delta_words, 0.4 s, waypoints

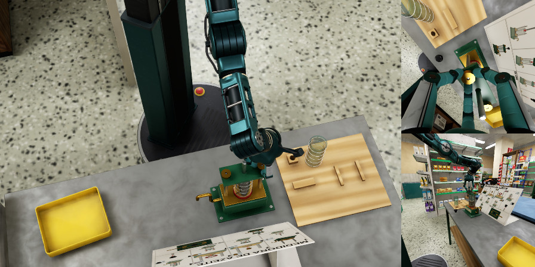R 118 1447 689, 1 100 0, -70 1 -71, 22, tips 0 -19 152, 17 10 152, -17 10 152. Base. Camera 1668, -3 88 48, 100 4 0

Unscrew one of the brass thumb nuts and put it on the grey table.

R right 1 near 1 cw 10 tipleft 1 open 6t500497500i503502500m497502500 B500500500
